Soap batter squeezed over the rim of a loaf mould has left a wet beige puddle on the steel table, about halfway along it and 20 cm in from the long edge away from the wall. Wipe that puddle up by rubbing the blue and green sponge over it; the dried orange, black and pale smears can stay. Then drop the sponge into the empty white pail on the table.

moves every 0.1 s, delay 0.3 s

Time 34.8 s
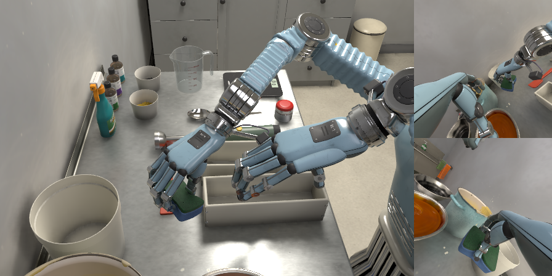C542 R480661384484598490426482436046t516557628i525619627m506620628r489616623l472617606e561617472 L531625361500600500600500503108t516477626i525345627m506345627r489344622l472344603e590610295

R448497501495511508500
R448501501495511507500
R449504501495511507500
R450505501495511507500
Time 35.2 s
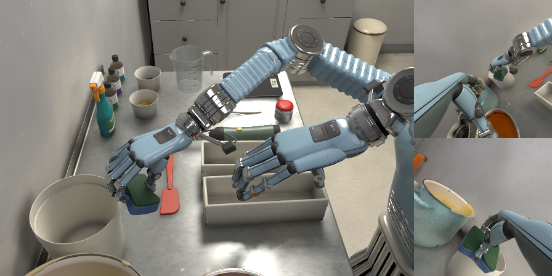C542 R457657384473595487419470450046t516557628i525619627m506620628r489616623l472617606e555622461 L531625361500600500600500503108t516477626i525345627m506345627r489344622l472344603e589610295

R453504500496510507500
R464502499497507506500
R476502500498505505500
R487502501499504503500
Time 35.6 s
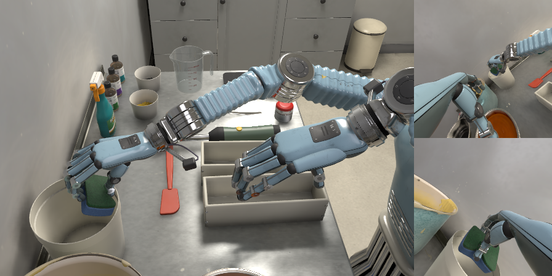C542 R436659384463592485415460465046t516557628i525619627m506620628r489616623l472617606e549634443 L531625361500600500600500503108t516477626i525345627m506345627r489344622l472344603e589610295

hold
hold
R499499500500500501500
hold
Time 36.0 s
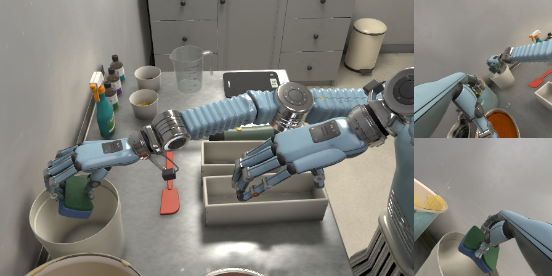C542 R429660384459590485415457470046t516557628i525619627m506620628r489616623l472617606e548641432 L531625361500600500600500503108t516477626i525345627m506345627r489344622l472344603e589610295

hold
R501508501
R501516501
R500519500
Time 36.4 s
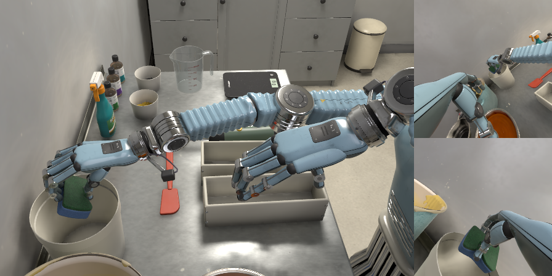C542 R429660384459590485415456470046t516557628i525619627m506620628r489616623l472617606e548641431 L531625361500600500600500503108t516477626i525345627m506345627r489344622l472344603e589610295

R500518499
R501511499t500499500i500503501m500503500r500504500l500505501
Rt500491500i500511501m500511500r500514500l500515501
Rt500485500i500515500m500515500r500517500l500519500
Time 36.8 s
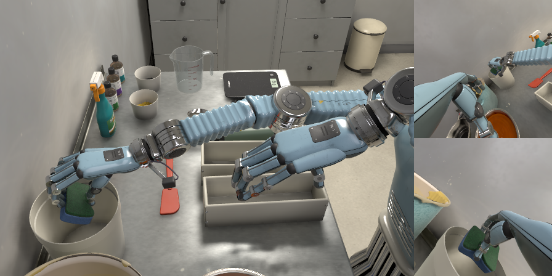C542 R429668384459590485415456470046t516557628i525619627m506620628r489616623l472617606e548644433 L531625361500600500600500503108t516477626i525345627m506345627r489344622l472344603e589610295

Rt500486499i500513499m500513499r500517499l501513499
Rr500510499l501506499
Rt500497500i500503500m500502500r500504499l500504500
hold
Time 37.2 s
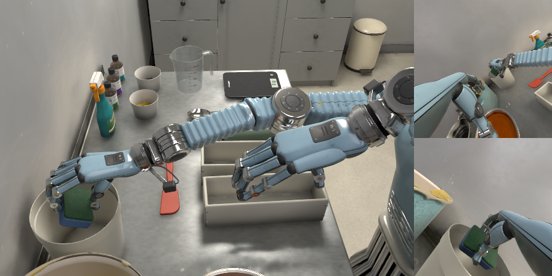C542 R429668384458590485415456470073t516544628i525634628m506634628r489633623l472635607e548644433 L531625361500600500600500503108t516477626i525345627m506345627r489344622l472344603e590610295

R501498501i500499500
R501491501i500499500l500501500
R503482501t500493499i500506500m500507500r500507500l500507500
R509470503t500490501i500511500m500511500r500510500l500513498e501473516
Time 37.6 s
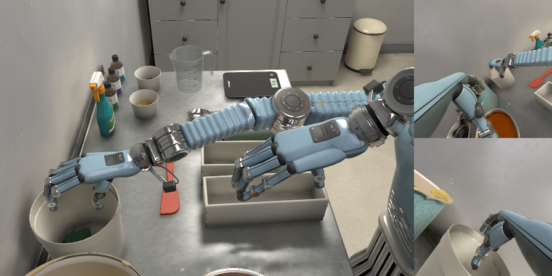C542 R429668384458590485415456470078t516542628i525637628m506636628r489637622l472639607e548644434 L531625361500600500600500503108t516477626i525345627m506345627r489344622l472344603e590610295

R517464506501500499500t500490500r500510500l500510499e504462527
R530470511501500496500t500496500l500504500e510456541 Le500500500
R541480515502500494500t500496498e515458549
R547488518502500493500e519464549
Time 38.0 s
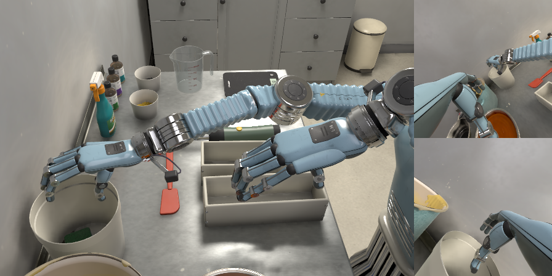C542 R432656386459590486415456470096t516533628i525646628m506646628r489646622l472651605e549634440 L531625360500600500600500503108t516477626i525345627m506345627r489344622l472344603e590610295

R549492517502499492500
R548494516503499492500
R544494514502499493500
R534496511502499494500t500500499
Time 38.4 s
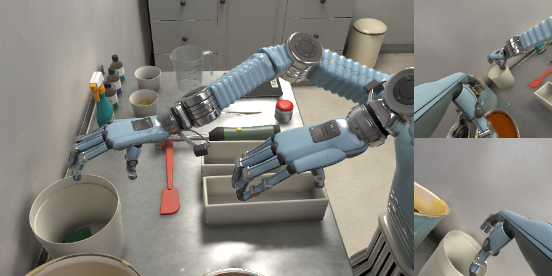C542 R452650393466593488412464470099t516531628i525647627m506647628r489648622l472651606e556618461 L531625361500600500600500503108t516477626i525345627m506345627r489344622l472344603e589610295

R523498507e512488512
R511500503501500497500e507493505
R504500500
hold
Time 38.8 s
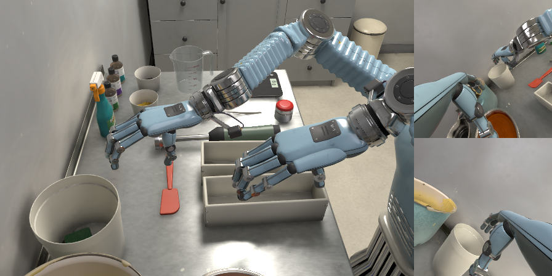C542 R467648398472596490410471468100t516530626i525647627m506647628r489648622l472651606e564612471 L531625361500600500600500503108t516477626i525345627m506345627r489344622l472344603e590610295

R500499500
hold
hold
hold
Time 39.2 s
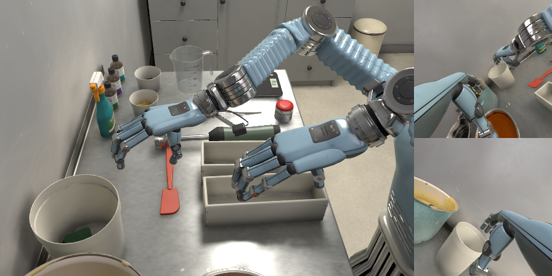C542 R468648398474596491409472468100t516531626i525647627m506647628r489648622l472651606e564611472 L531625361500600500600500503108t516477626i525345627m506345627r489344622l472344603e589610295

hold
hold
hold
hold
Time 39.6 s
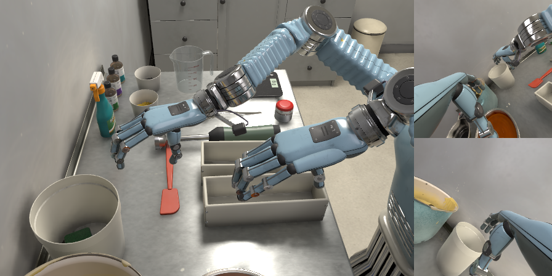C542 R467648398474596491409472468100t516531626i525647627m506647628r489648622l472651606e564611471 L531625361500600500600500503108t516477626i525345627m506345627r489344622l472344603e589610295

hold
hold
hold
hold
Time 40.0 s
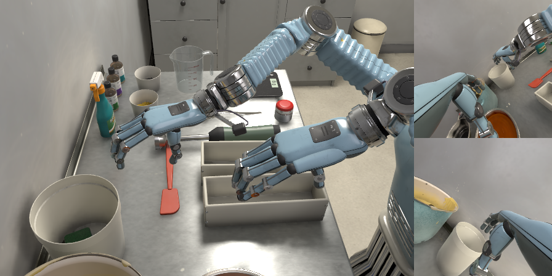C542 R467648398474596491409472468100t516531626i525647627m506647628r489648622l472651606e564611471 L531625361500600500600500503108t516477626i525345627m506345627r489344622l472344603e589610295

hold
hold
hold
hold
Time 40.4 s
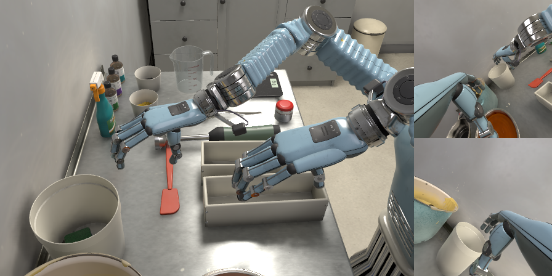C542 R467648398474596491409472468100t516531626i525647627m506647628r489648622l472651606e564611471 L531625361500600500600500503108t516477626i525345627m506345627r489344622l472344603e589610295

done
